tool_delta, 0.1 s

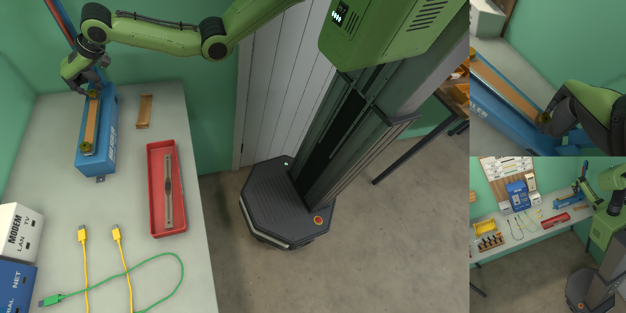R -415 485 540, -4 99 16, -96 0 -27, 10, tips 15 28 124, 15 62 125, 7 45 63, -10 43 56. Base. Camera 1419, 3 84 55, 100 -4 0

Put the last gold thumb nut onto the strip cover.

R500500501500500500490t501514496i502486496m500500500r500500500 B500500500
